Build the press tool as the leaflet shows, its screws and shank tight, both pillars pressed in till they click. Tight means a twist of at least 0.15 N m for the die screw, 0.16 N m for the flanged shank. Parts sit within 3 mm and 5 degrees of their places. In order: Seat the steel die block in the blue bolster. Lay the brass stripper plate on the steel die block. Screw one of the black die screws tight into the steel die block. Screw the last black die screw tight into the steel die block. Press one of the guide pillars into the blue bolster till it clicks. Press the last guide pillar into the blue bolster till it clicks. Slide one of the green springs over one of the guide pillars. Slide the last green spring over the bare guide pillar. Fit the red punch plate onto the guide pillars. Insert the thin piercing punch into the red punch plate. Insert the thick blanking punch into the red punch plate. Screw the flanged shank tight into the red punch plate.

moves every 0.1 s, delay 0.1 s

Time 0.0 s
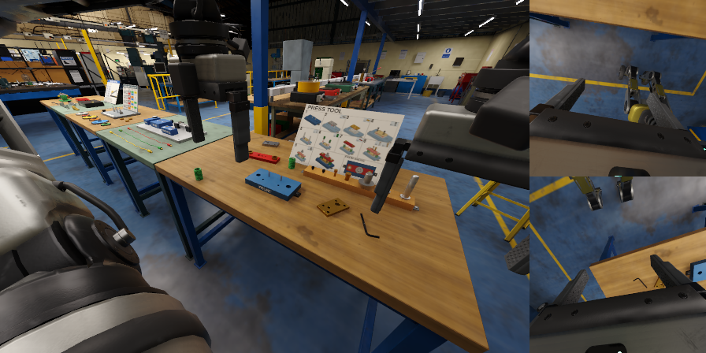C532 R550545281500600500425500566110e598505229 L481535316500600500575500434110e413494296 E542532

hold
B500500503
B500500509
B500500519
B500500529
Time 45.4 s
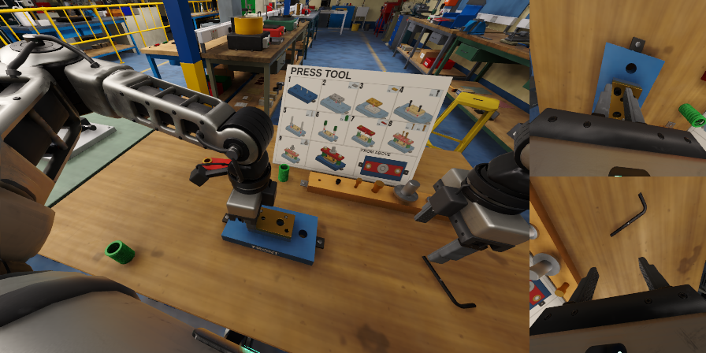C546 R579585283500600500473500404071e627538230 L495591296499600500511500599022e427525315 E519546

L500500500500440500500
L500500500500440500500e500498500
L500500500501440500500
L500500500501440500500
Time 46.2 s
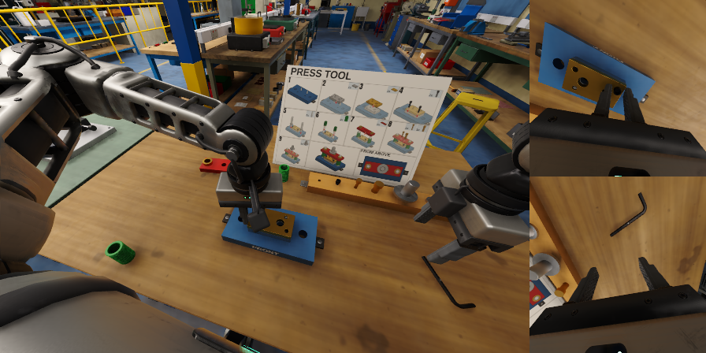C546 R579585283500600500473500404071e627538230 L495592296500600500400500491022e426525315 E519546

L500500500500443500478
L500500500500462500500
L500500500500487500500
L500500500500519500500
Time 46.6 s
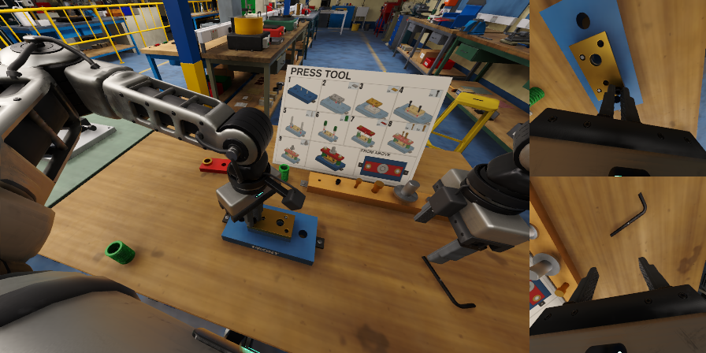C546 R579585283500600500473500404071e627538230 L495592296500600500427500432012e426525315 E519546

L500500500500546500500e500499500
L500500500500559500500
L500500500500561500500
L500500500500561500500e499500500
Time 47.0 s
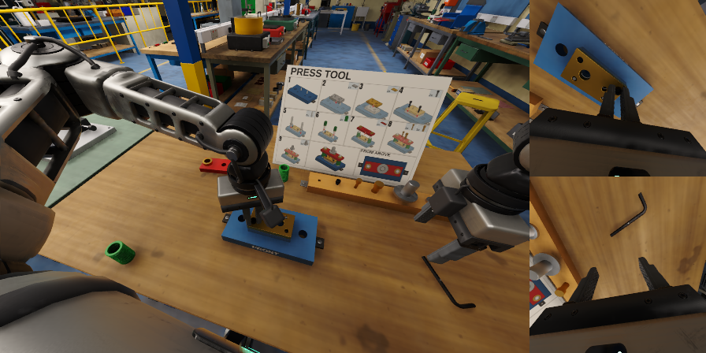C546 R579585283500600500473500404071e627538230 L495592296500600500400500501011e426526315 E519546

L500500500500561500500
L499500500500561500500
L499500500500561500500e501499499
L499500500500561501500
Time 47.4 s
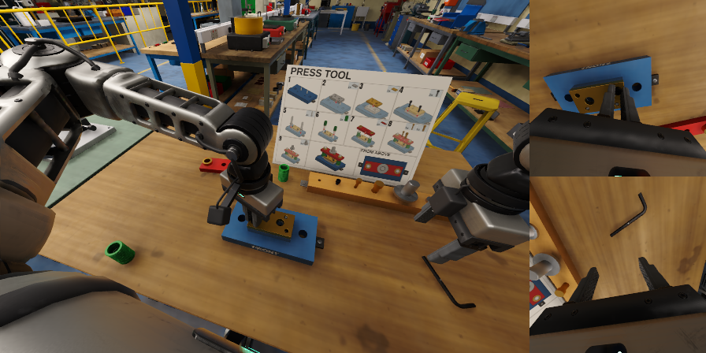C546 R579585283500600500473500404071e627538230 L495591296500600500439500579011e426525315 E519546

L499500500500561501500
L499500500500561500500e499500500
L499500500500562500500
L499500500500562501500
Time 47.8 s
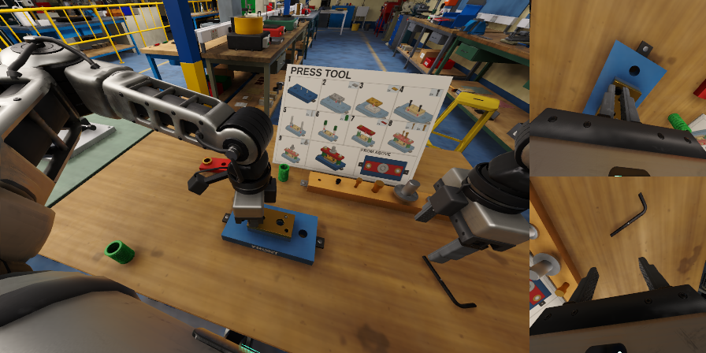C546 R579585283500600500473500404071e627538230 L495592296500600500524500597011e426526315 E519546

L499500501500561501500e501499500
L499500501500561500500
L499500501500561500500
L499500501500561500500
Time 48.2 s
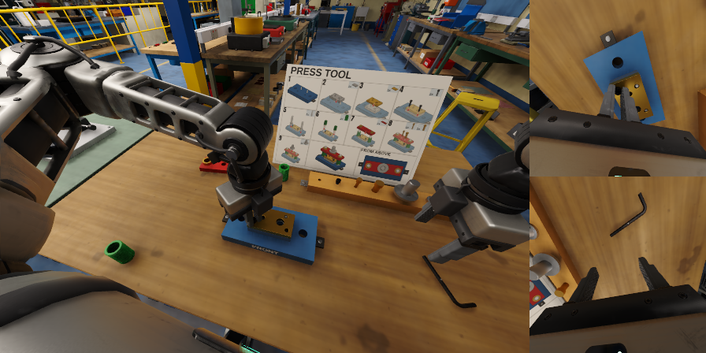C546 R579585283500600500473500404071e627538230 L495591296500600500586500552011e426525315 E519546

L499500501500561500500e502498499
L499500501500561500500
L499500501500561500500
L500500501500561500500
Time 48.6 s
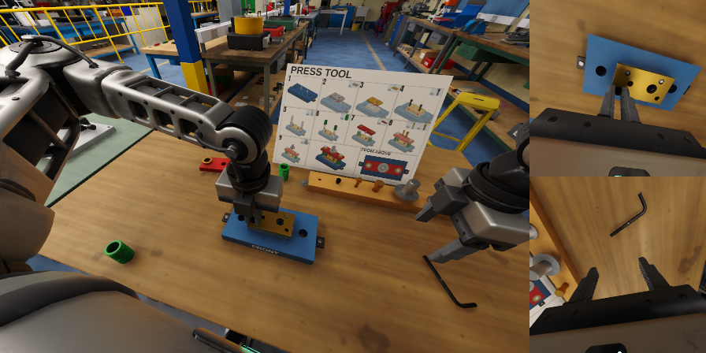C546 R579584283500600500473500404071e627538230 L495591296500600499594500465011e426525315 E519546

L500500501500561500500e502497500
L500500501500561500500
L500500501500557500500
L500500501500536500500
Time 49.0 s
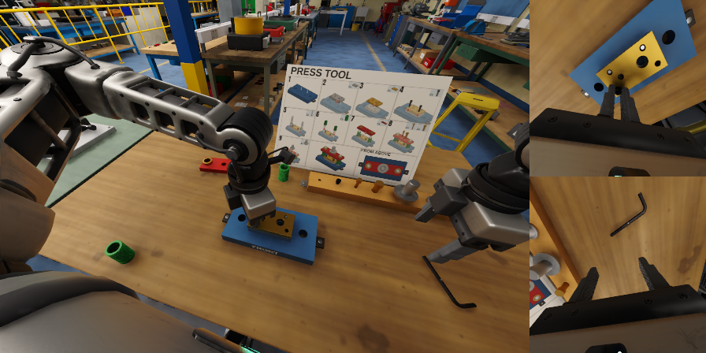C546 R579585283500600500473500404071e627538230 L495592296500600499532500405011e426525315 E519546

L500500501500514500500
hold
hold
L500500501500497500511
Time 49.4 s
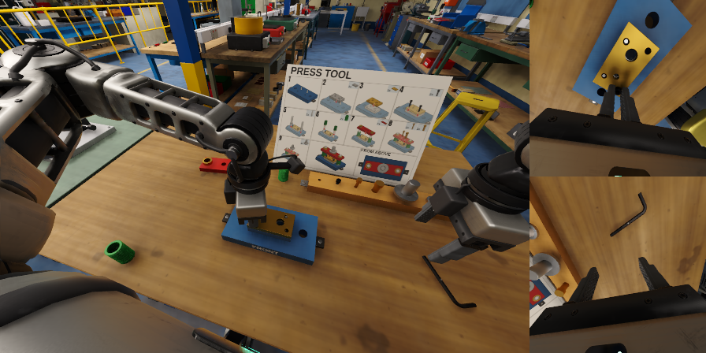C546 R579585283500600500473500404071e627538230 L495592296500600500510500400011e426526315 E519546

L500500501500491500500
L500500500500472500500
L500500499500452500500e501498500
L500500499500442500500
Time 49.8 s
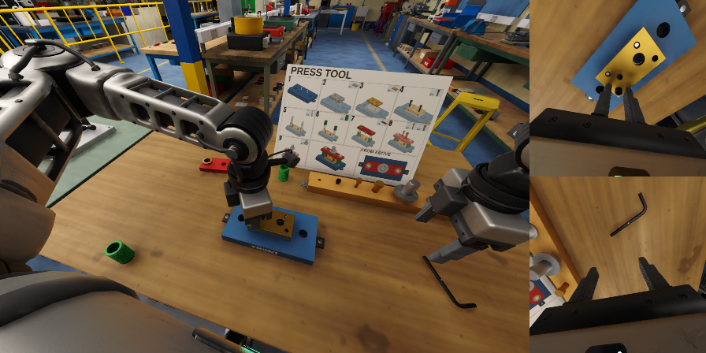C546 R579585283500600500473500404071e627538230 L495592296500600500547500412022e426526315 E519546

L500500500501440500500
L500500500500440500500
L500500499500440500500e500498500
L500500500500439500500
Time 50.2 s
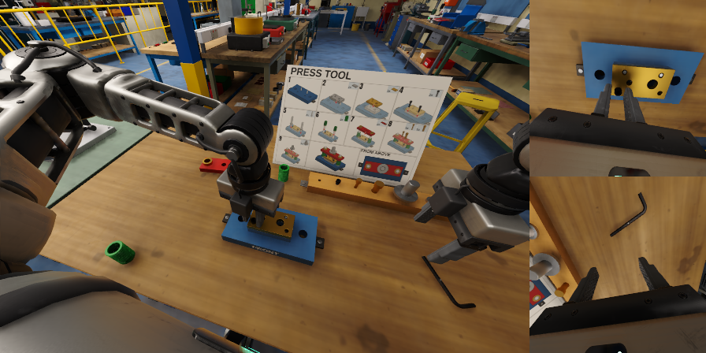C546 R579585283500600500473500404071e627538230 L495592296500600500598500480022e426526315 E519546

L500500500500439500500
L500500500500440500500e500499500
L500500500500440500500
L500500500501440500500
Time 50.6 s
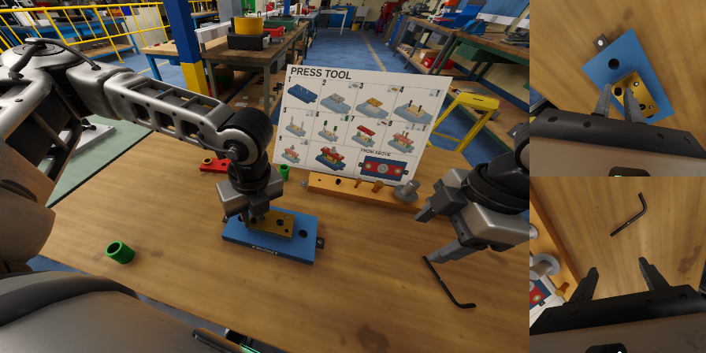C546 R579585283500600500473500404071e627538230 L495592296499600499577501564022e426526315 E519546

L500500500501440500500e500499500
L500500500500440500500
L500500500500440500500
L500500500500440500500e500498500
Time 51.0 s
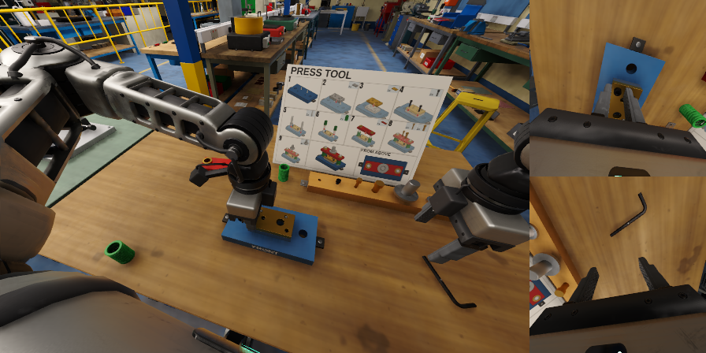C546 R579585283500600500473500404071e627538230 L495592296499600500500500600022e426526315 E519546

L500500500501440500500
L500500500501440500500
L500500500500440500500
L500500500500439500500e499499500
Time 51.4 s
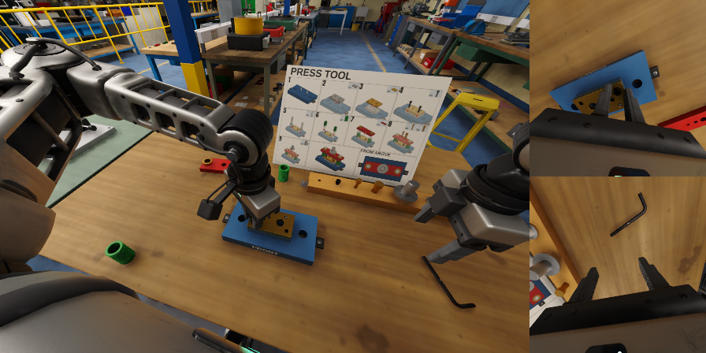C546 R579585283500600500473500404071e627538230 L495592296499600500430500572022e427526315 E519546

L500500500500439500500
L500500500501440500500
L500500500501440500500e501497500
L500500500500440500500
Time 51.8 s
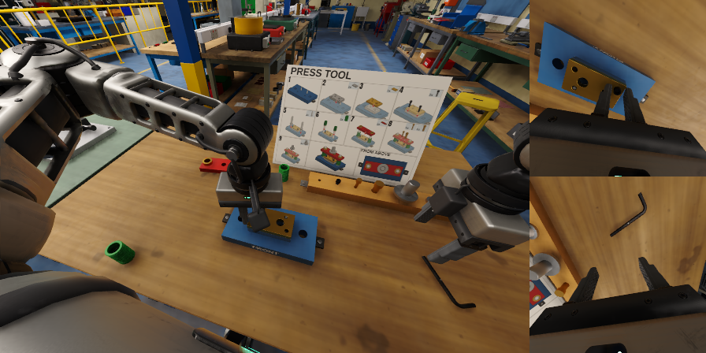C546 R579585283500600500473500404071e627538230 L495592296500600500402500480022e427525315 E519546

L500500500500444500478
L500500500500462500500
L500500500500486500500
L500500500500519500500
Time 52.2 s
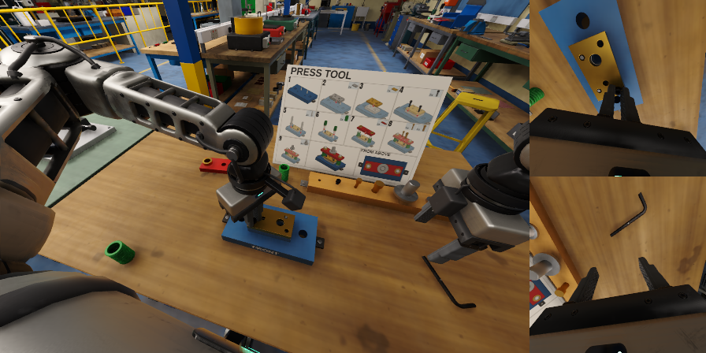C546 R579585283500600500473500404071e627538230 L495592296500600500427500432012e426525315 E519546

L500500500500547500500e499498500
L500500500500559500500
L500500500500561500500
L500500500500561500500
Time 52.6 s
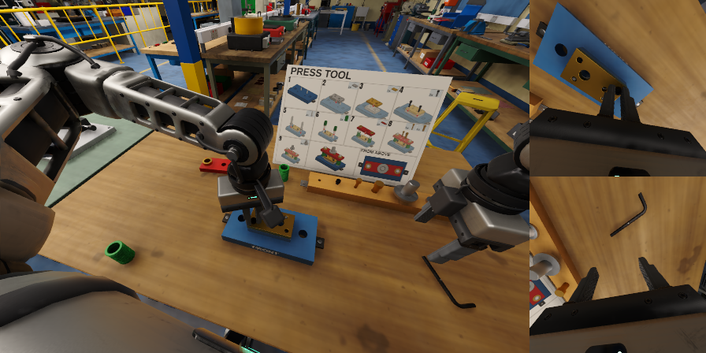C546 R579585283500600500473500404071e627538230 L495592296500600500400500490012e426525315 E519546

L500500500500561500500e499500500
L499500500500561500500
L499500500500561500500
L499500500500561501500e501497500
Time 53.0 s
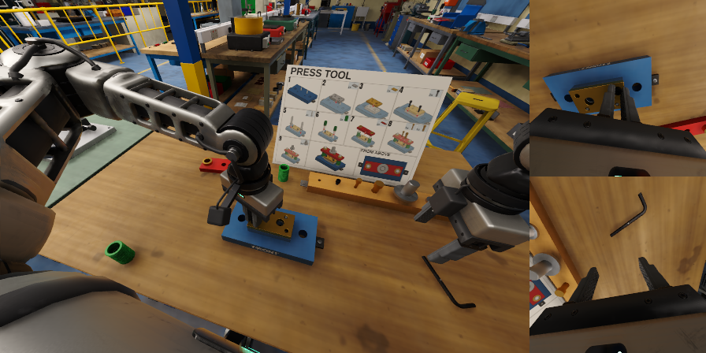C546 R579585283500600500473500404071e627538230 L495592296500600500430500572012e426526315 E519546

L499500500500561501500
L499500500500561501500
L499500500500561500500
L499500500500561500500e499500500
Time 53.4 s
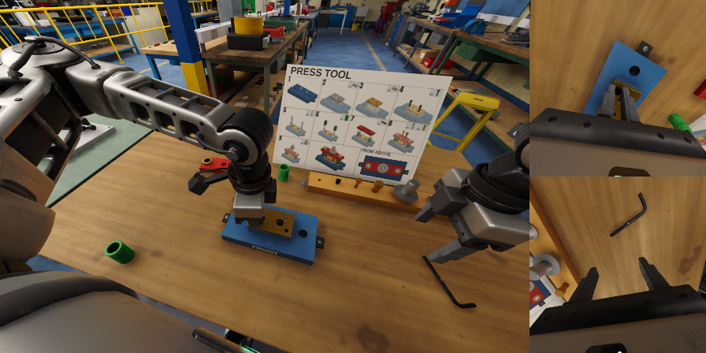C546 R579585283500600500473500404071e627538230 L495592296500600500524500597012e426526315 E519546

L499500501500561501500
L499500501500561501500
L499500501500561501500e500499500
L499500501500561500500
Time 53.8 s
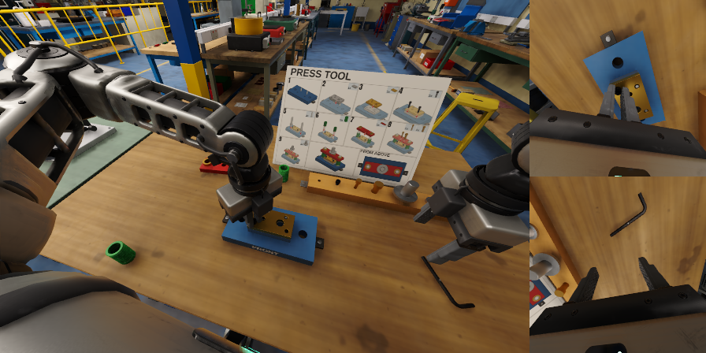C546 R579586283500600500473500404071e627538230 L495592296500600500585500552012e426527315 E519546

L499500501500561500500
L499500501500561500500e502499499
L500500501500561500500
L500500501500561500500
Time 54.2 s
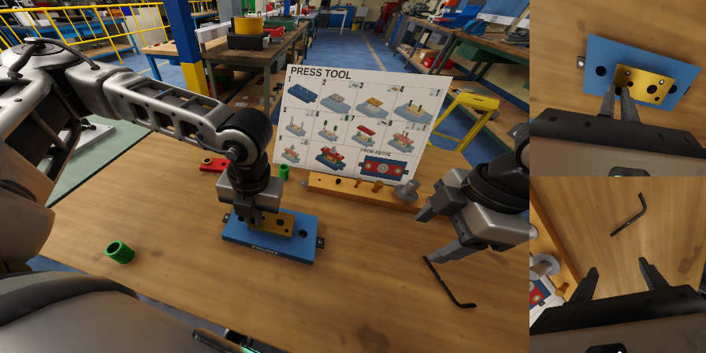C546 R579585283500600500473500404071e627538230 L495592296500600500594500465012e426526315 E519546

L500500501500561500500
L500500501500561500500e501498500
L500500501500557500500
L500500501500537500500
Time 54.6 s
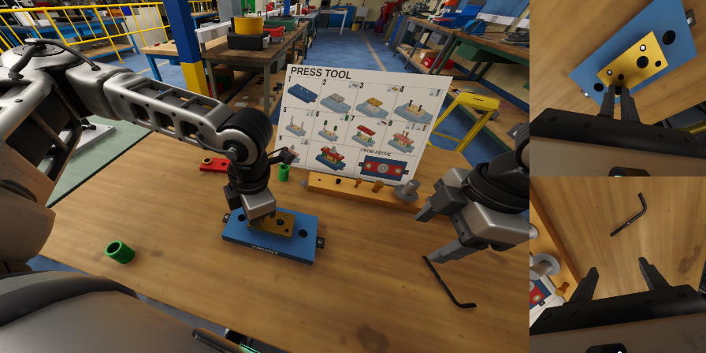C546 R579585283500600500473500404071e627538230 L495592296500600500523500403012e426526315 E519546

hold
hold
L500500501500500500500
hold
hold
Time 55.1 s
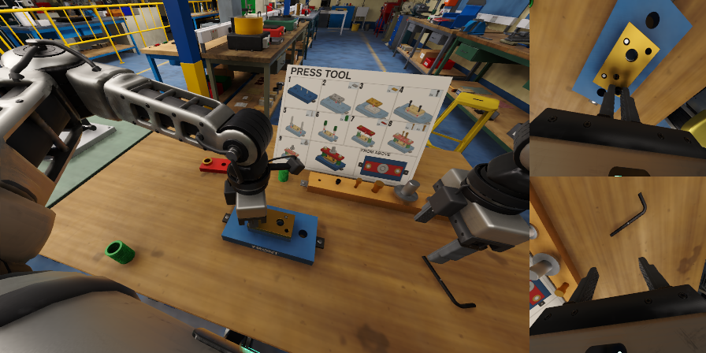C546 R579585283500600500473500404071e627538230 L495592296500600500510500401012e426526315 E519546

L500500501500497500510
L500500501500491500500
L500500500500472500500
L500500499500452500500
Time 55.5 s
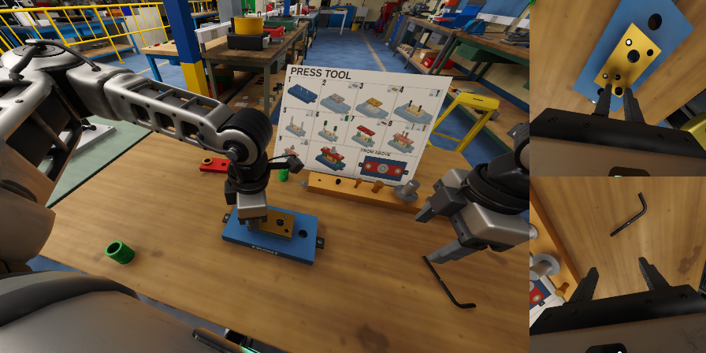C546 R579585283500600500473500404071e627538230 L495592296500600500515500401022e426526315 E519546

L500500499500442500500e500497500
L500500499500440500500
L500500500500440500500
L500500500500441500500
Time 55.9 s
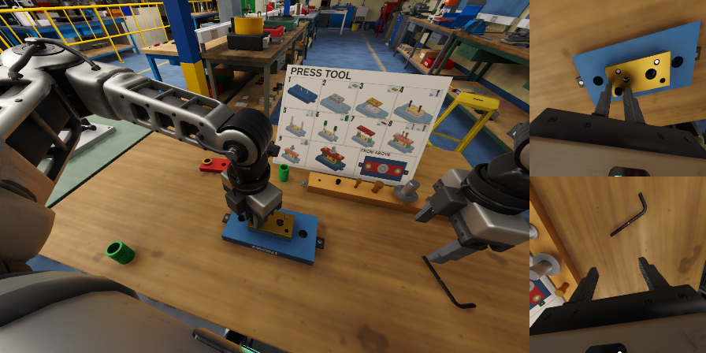C546 R579585283500600500473500404071e627538230 L495592296500600500580500440022e426526315 E519546

L500500500500440500500e500499500
L500500500500440500500
L500500500500440500500
L500500500500440500500e500499500
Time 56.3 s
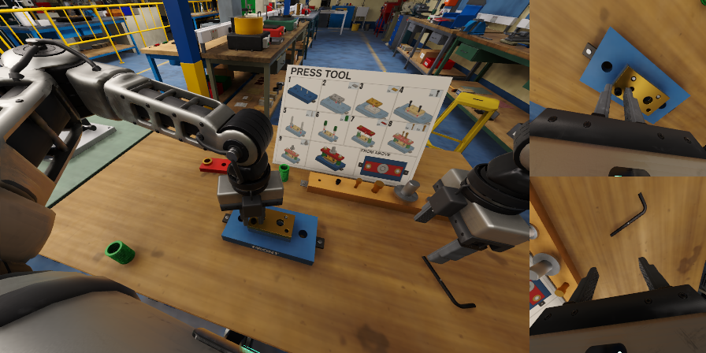C546 R579585283500600500473500404071e627538230 L495592296500600500597500524022e426526315 E519546

L500500500500440500500
L500500500501440500500
L500500500501440500500e501498500
L500500500500440500500
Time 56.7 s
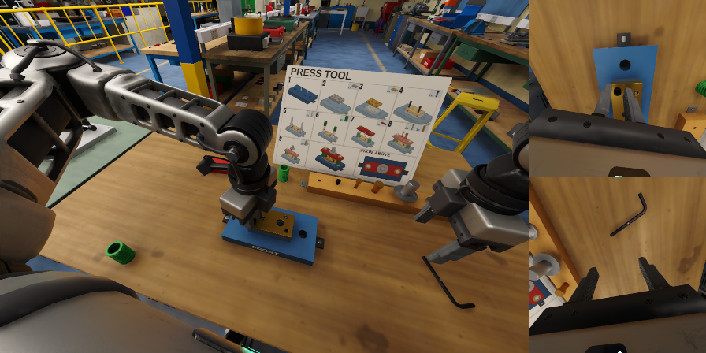C546 R579585283500600500473500404071e627538230 L495592296500600500543500590022e426526315 E519546

L500500500500440500500
L500500500500440500500e500499500
L500500500500441500500
L500500500500444500478
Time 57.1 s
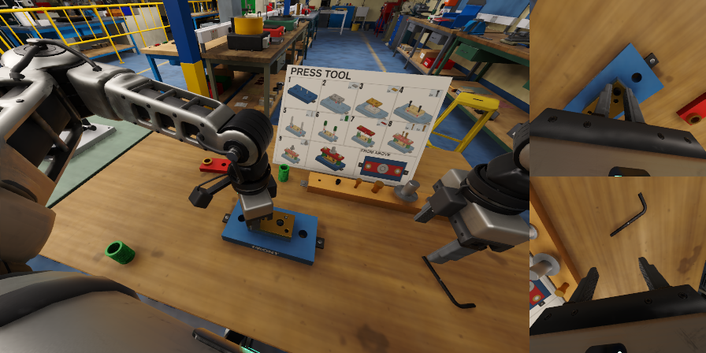C546 R579585283500600500473500404071e627538230 L495592296500600500458500591022e426526315 E519546

L500500500500462500500
L500500500501487500500
L500500501501520500500
L500500501500546500500e500498500
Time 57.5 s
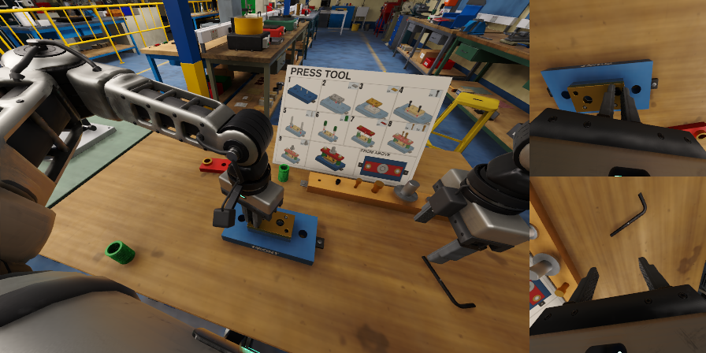C546 R579585283500600500473500404071e627538230 L495592296500600500417500556012e426526315 E519546

L500500501500558500500
L500500501500561500500
L500500501500562500500e499500500
L500500501500561500500
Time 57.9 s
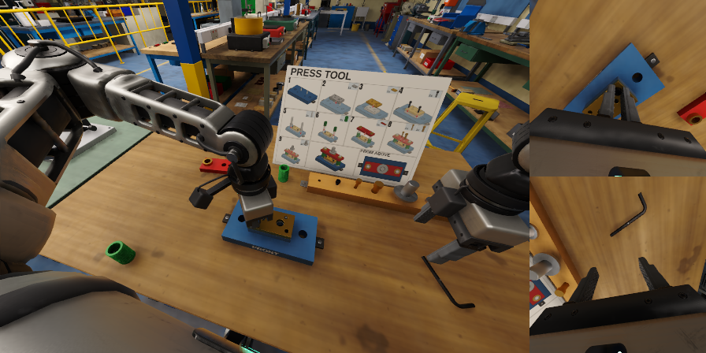C546 R579585283500600500473500404071e627538230 L495593296500600500490500600012e426526315 E519546

L500500500500561500500
L500500500500561500500e500498500
L500500500500561500500
L500500500500561500500
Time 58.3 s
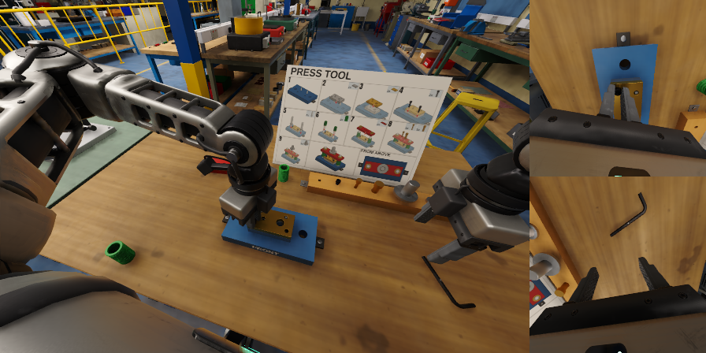C546 R579585283500600500473500404071e627538230 L495592296500600500572500570012e426526315 E519546

L500500500500561500500
L500500500500562500500e499498500
L500500500500562500500
L500500500500561500500
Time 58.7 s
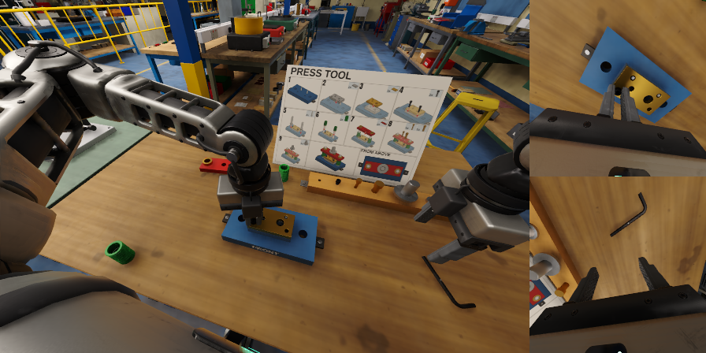C546 R579585283500600500473500404071e627538230 L495592296500600500600500498012e426526315 E519546

L499500500500561500500
L499500500500561500500e501499499
L499500500500561500500
L499500500500557500500
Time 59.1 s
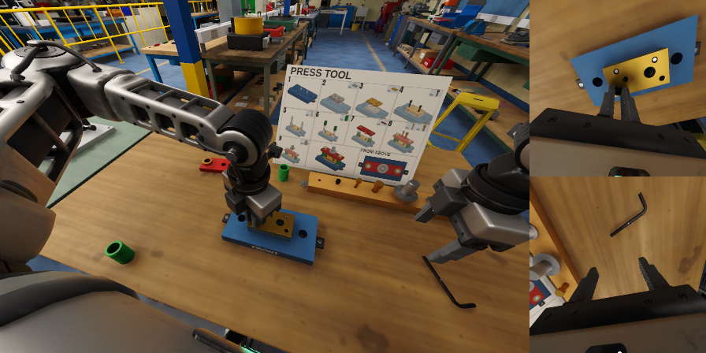C546 R579585283500600500473500404071e627538230 L495592296500600500552500414012e426526315 E519546

L499500500500536501500
L499500500500514501500
hold
hold
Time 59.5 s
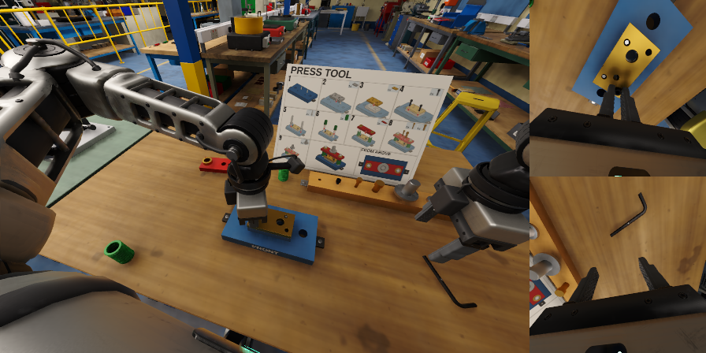C546 R579584283500600500473500404071e627538230 L495592296500600500511500401012e426526315 E519546

L499500500500500500510
hold
hold
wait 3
L500500500500495500500
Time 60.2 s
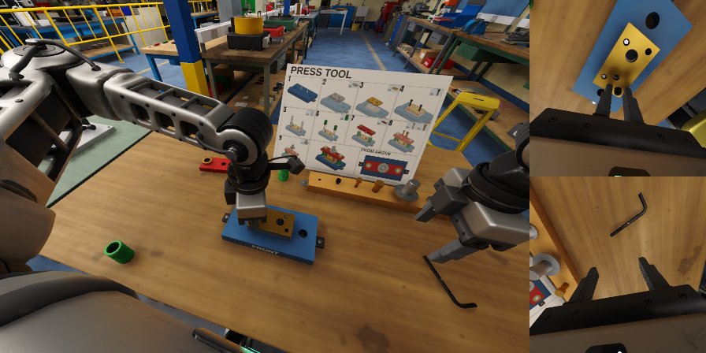C546 R579584283500600500473500404071e627538230 L495592296500600500510500401022e426526315 E519546

L501500500500475500500e502496500
L501500500500453500500
L500500501500441500500
L500500501500439500500
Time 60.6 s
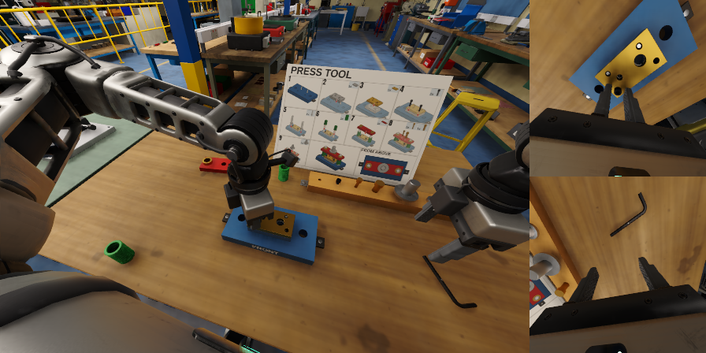C546 R579584283500600500473500404071e627538230 L495592296500600500544500410022e427525315 E519546

L500500500500439500500
L500500499500439500500e501498500
L500500500500439500500
L500500500501439500500
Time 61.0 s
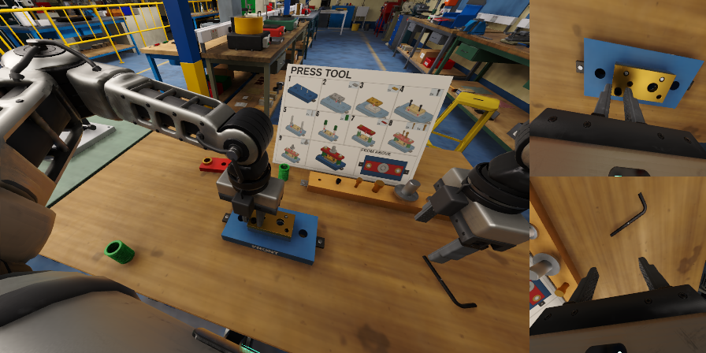C546 R579585283500600500473500404071e627538230 L495592296500600500599500489022e426526315 E519546

L500500500500439500500e499500500
L500500500500439500500
L500500500500438500500
L500500500500439500500e499499500
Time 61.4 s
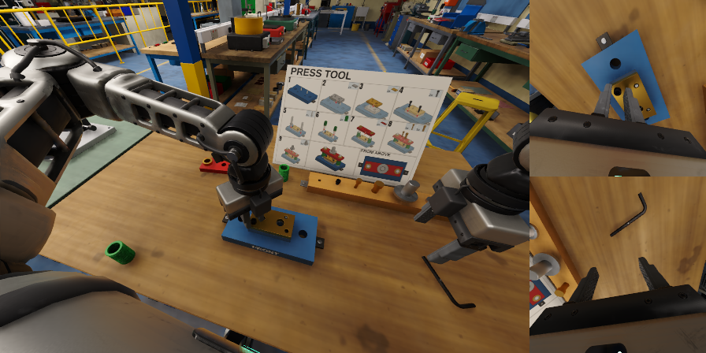C546 R579585283500600500473500404071e627538230 L495592296500600500570501571022e426527315 E519546

L500500500500439500500
L500500500501439500500
L500500500501439500500e500498500
L500500500500443500478
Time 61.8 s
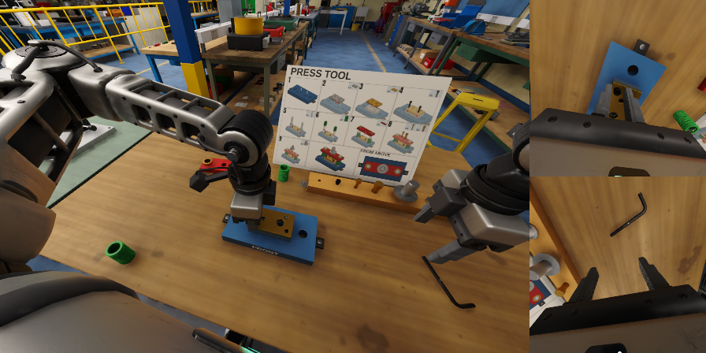C546 R579585283500600500473500404071e627538230 L495593296500600500499500600022e426527315 E519546

L500500500500463500500
hold
hold
L500500500500504500500
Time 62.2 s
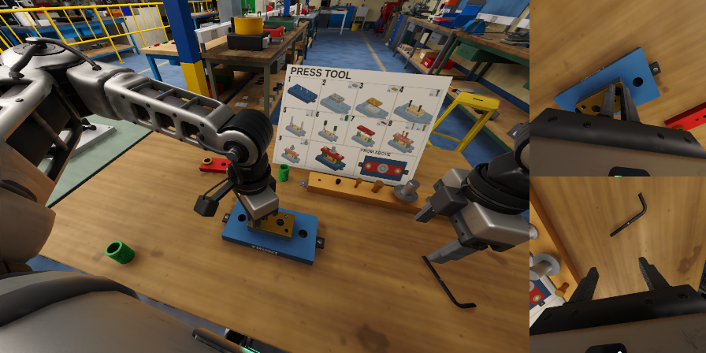C546 R579585283500600500473500404071e627538230 L495592296500600500447500585011e426526315 E519546

L500500500500525500500
L500500500500548500500
L499500500500559500500e501498499
L499500500500562500500
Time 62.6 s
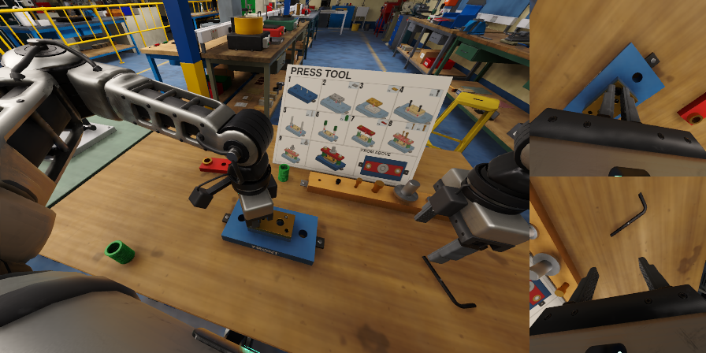C546 R579585283500600500473500404071e627538230 L495592296500600500479500598012e426526315 E519546

L500500501500562500500
L500500500500562500500
L500500500500562500500e501498500
L500500500500562500500
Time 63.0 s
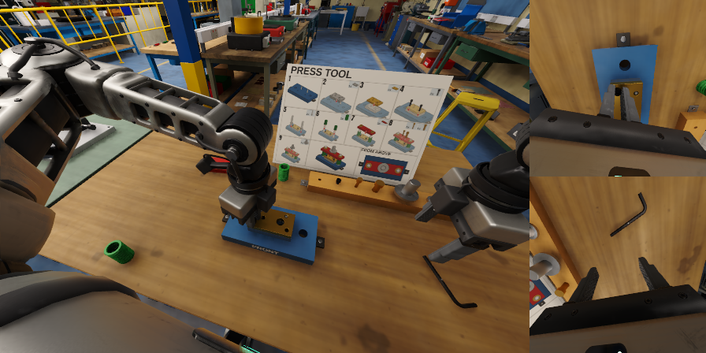C546 R579584283500600500473500404071e627538230 L495592296500600500563500577012e426526315 E519546

L500500500499562501500
L500500500499562501500
L500500499500561500500e500499500
L500500499500561500500
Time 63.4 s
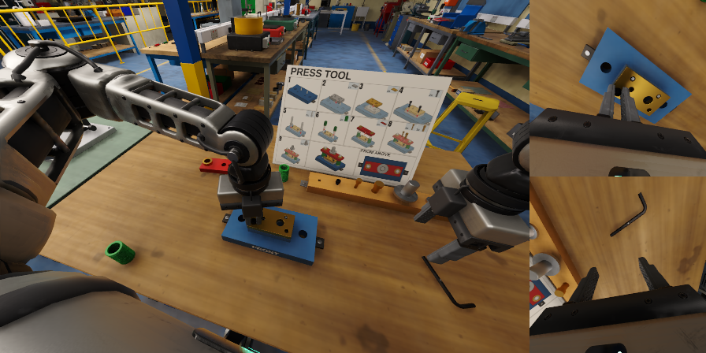C546 R579585283500600500473500404071e627538230 L495592296500600500599500487012e426526315 E519546

L499500500500562500500
L499500500500563500500
L499500500500562500500e502498499
L500500501500557501500
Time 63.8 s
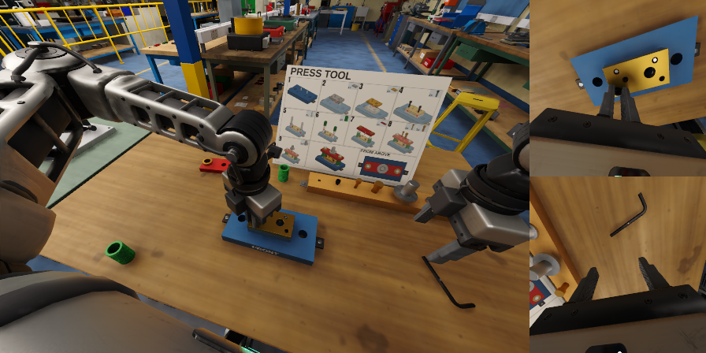C546 R579585283500600500473500404071e627538230 L495592296500600500552500414012e426526315 E519546

L500500501500537501500
hold
hold
hold
